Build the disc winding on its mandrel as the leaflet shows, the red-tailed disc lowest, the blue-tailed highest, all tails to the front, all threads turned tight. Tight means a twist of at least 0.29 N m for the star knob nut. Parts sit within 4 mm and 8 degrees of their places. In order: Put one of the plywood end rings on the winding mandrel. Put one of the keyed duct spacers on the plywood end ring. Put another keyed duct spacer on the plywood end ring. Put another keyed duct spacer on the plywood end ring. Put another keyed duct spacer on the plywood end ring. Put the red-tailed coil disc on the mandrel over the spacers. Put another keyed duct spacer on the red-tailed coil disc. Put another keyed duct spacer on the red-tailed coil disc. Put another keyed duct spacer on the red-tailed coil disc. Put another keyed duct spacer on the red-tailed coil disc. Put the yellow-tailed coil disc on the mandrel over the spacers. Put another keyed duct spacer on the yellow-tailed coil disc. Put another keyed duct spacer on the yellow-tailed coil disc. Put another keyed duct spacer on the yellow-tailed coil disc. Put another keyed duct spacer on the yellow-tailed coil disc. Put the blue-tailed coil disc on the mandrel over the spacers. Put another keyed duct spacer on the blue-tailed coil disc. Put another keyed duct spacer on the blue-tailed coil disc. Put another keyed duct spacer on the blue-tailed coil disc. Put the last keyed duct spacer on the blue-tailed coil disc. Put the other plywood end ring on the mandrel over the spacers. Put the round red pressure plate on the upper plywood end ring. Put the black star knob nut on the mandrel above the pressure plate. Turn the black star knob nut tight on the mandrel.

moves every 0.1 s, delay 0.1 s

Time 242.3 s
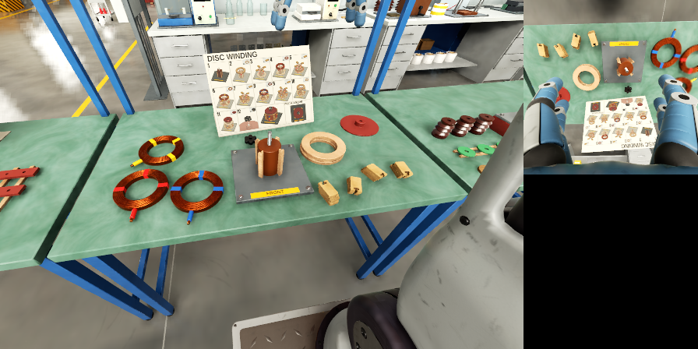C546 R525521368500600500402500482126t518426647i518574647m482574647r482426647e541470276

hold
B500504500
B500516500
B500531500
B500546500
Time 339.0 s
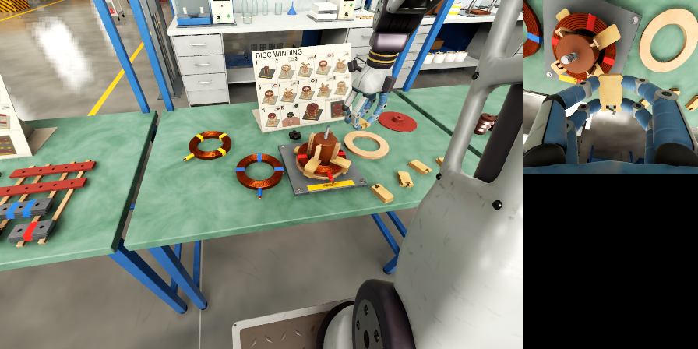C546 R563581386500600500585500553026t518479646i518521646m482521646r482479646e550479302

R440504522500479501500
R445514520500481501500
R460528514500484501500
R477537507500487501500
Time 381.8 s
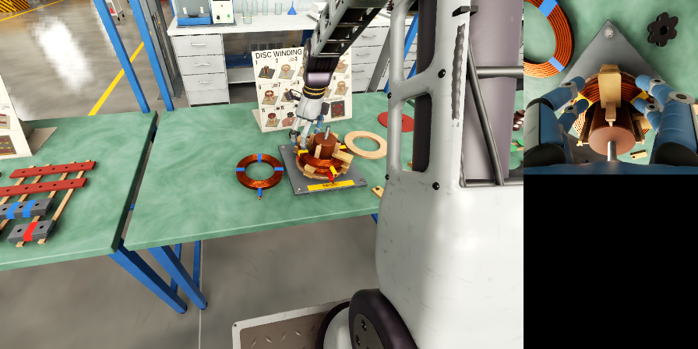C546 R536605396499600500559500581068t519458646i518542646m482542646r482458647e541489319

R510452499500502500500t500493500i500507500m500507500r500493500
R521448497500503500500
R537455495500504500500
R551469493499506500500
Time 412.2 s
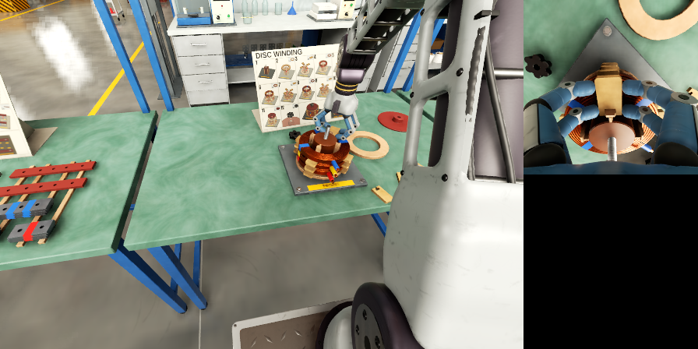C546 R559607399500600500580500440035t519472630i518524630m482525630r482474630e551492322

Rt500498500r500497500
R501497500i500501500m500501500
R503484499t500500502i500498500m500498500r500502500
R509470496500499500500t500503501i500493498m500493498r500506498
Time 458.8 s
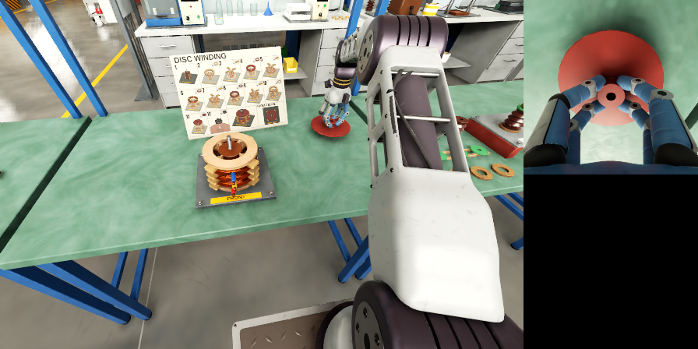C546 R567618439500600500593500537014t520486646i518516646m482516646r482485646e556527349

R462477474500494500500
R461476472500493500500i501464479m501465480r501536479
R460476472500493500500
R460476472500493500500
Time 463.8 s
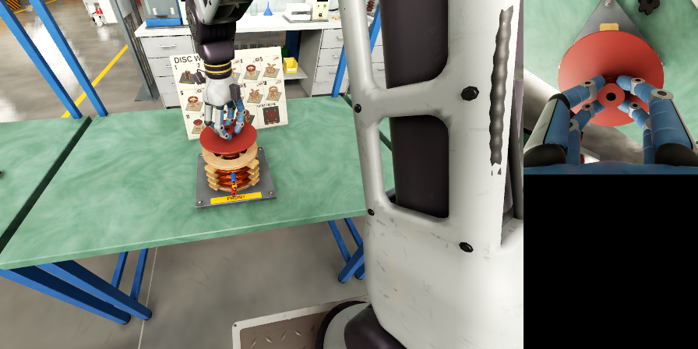C546 R476585373501600500558500582014t519486646i518516646m482516646r482485646e518482300

R501495500i503465479m503465479r503535479
R501497500i503465479m503465479r503535479
R500500500i503465479m503465479r503535479
R500501500i503465479m503465479r503535479
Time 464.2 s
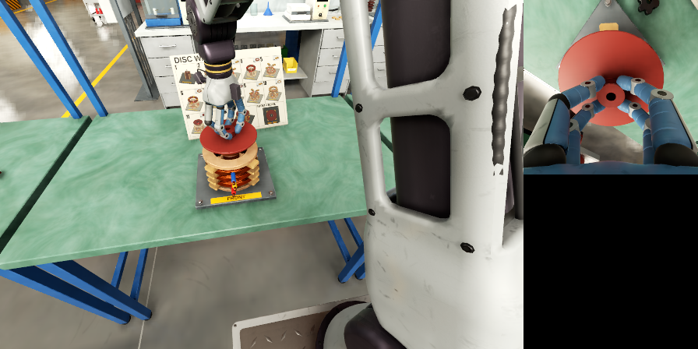C546 R476586374500600500558500582014t519486646i518516646m482516646r482485646e518482300

R500500500i503465479m503465479r503535479
R500500500i503465479m503465479r503535479
R500500500i503465479m503465479r503535479
R500501500i503465479m503465479r503535479
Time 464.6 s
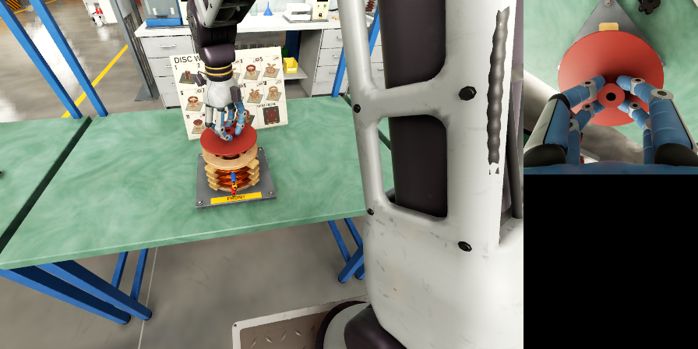C546 R476587374500600500558500582014t519486646i518516646m482516646r482485646e518482301

R500499500i503465479m503465479r503535479
R500499500i503465479m503465479r503535479
R500500500i503465480m503465479r503535479
R500501500i503465480m503465479r503535479
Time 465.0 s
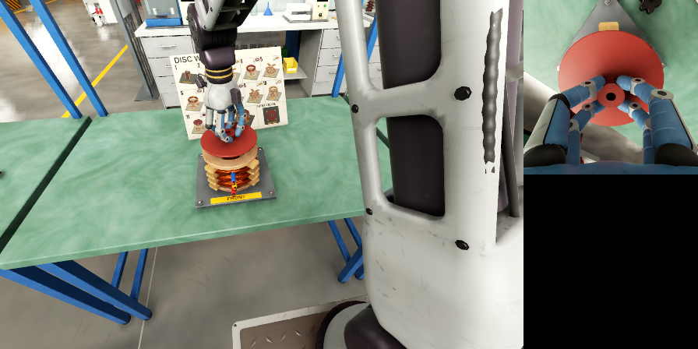C546 R476588374500600500558500582014t519486646i518516646m482516646r482485646e518482301

R501500500i503465479m503465479r503535479
R501500500i503465479m503465479r503535479
R500500500i503465480m503465479r503535479
R500500500i503465480m503465479r503535479
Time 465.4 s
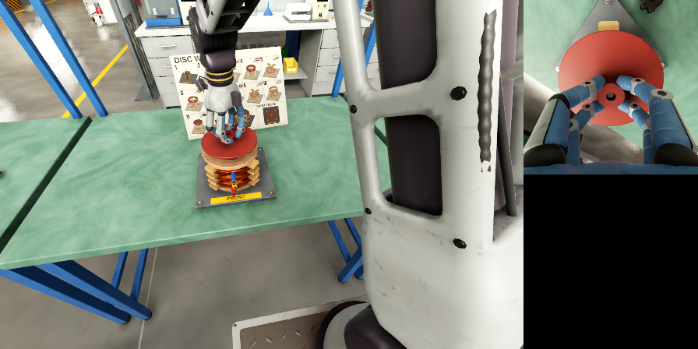C546 R477590374500600500558500582014t519486646i518516646m482516646r482485646e517483302

R500500500i503465479m503465478r503535479
R500500500i504465479m503465478r504535479
R500500500i504465479m503465478r504535479
R500500500i504465480m504465479r504535479
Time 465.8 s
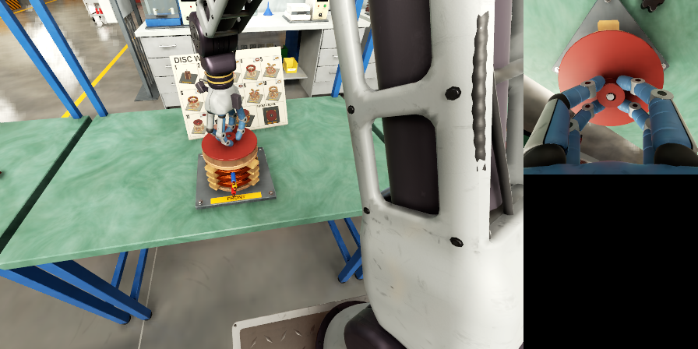C546 R476591374500600500558500581014t519486646i518516646m482516646r482485646e517483302

R500500500i504465480m504465479r504535479
R500500500i504465479m504465478r504535479
R500500499i504465479m504465478r504535479
R500501499499500500500i504465479m504465478r504535479
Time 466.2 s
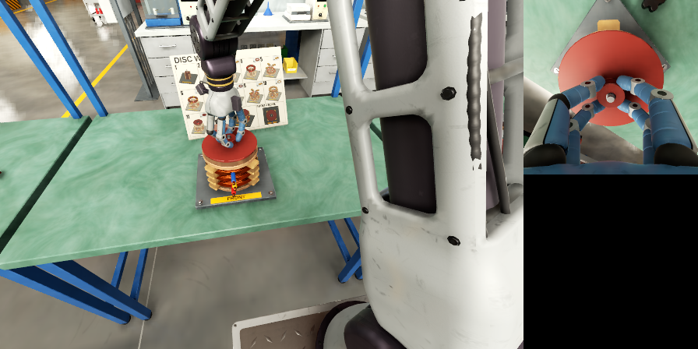C546 R476593374500600500558499582014t519486646i518516646m482516646r482485646e517483303

R500500500i504465480m504465479r504535479
R501500500500500500500i504465479m504465478r504535479
R501500500i504465479m504465478r504535479
R500500499i504465479m504465478r504535479
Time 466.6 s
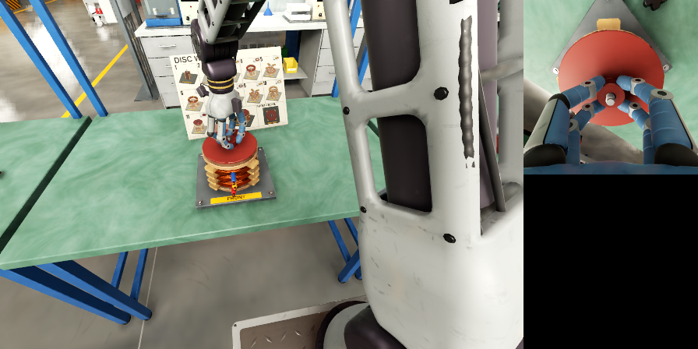C546 R477594373500600500558500581014t519486646i518516646m482516646r482485646e517484303

R500500500i504465479m504465478r504535479
R500500500i504465480m504465479r504535479
R500501500i504465479m504465478r504535479
R500500499i504465479m504465478r504535479
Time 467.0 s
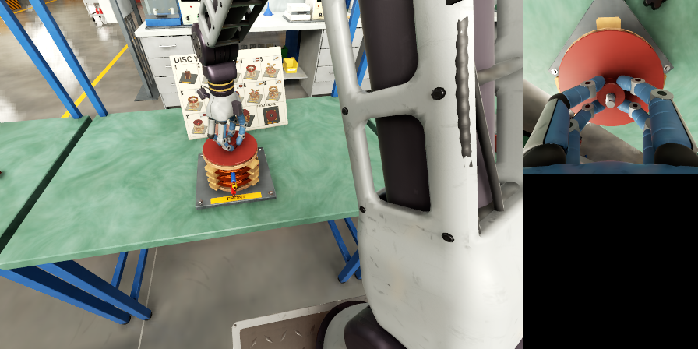C546 R477596374500600500558500582014t519486646i518516646m482516646r482485646e516484304

R500500499i504465479m504465478r504535479
R500500500i504465479m504464478r504535479
R500501500i504465479m504465478r504535479
Ri504465479m504465478r504535479
R500501500500500501500i504465480m504465479r504535479
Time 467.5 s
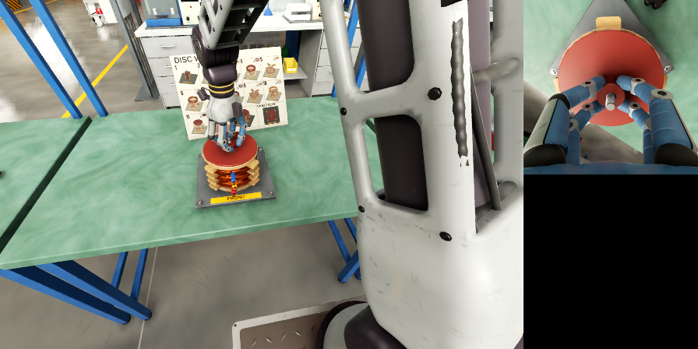C546 R476596374500600500558500581014t519486646i518516646m482516646r482485646e516484304

Ri504465480m504465479r504535479
R500500499i504465480m504465479r504535479
R500499499i504465480m504465479r504535479
R500497500i504465480m504465479r504535479
Ri504465480m504465479r504535480
Ri504465479m504465478r504535479
Ri504465480m504465479r504535479
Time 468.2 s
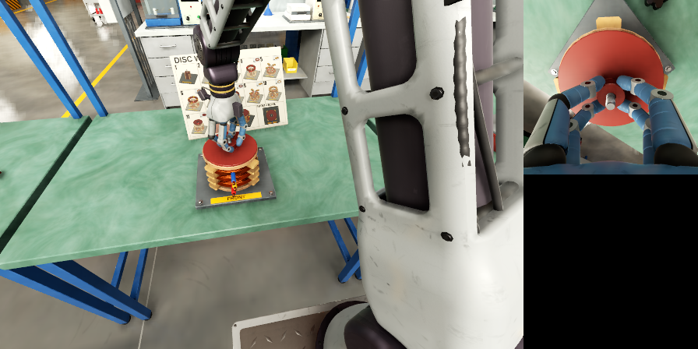C546 R476596374499600500558500581016t519485646i518517646m482517646r482484646e516484304

Ri504465480m504465479r504535479
Rt498522489i503467481m503466480r503534481
R500501500t499511496i502483493m502482493r502518493
Rt500499500i500499500m500499500r500501500
Ri500501500m500501500r500499500
hold
R500500500t500500499i500500499m500500499r500500499
Rt500499500i500501500m500501500r500500499
R500499500t499495500i500505500m500504500r500495500
R500498500t499490500i500510500m500509500r500490500
R500489500t499485500i500514500m500514500r500485500
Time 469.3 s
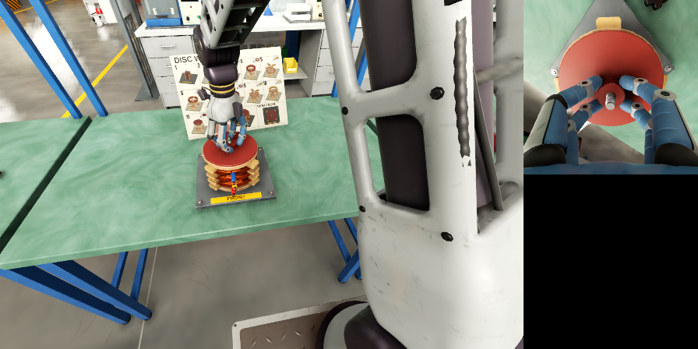C546 R477596374499600500558500582028t519478646i518522646m482522646r482478646e516484304

R500476500t500487500i500513500m500513500r500487500
R496465509500502500500t500489500i500511500m500512500r500488500
R490462524500505500500t500490500i500510500m500511500r500490500
R483476540500510500500t500490500i500511500m500511500r500489500
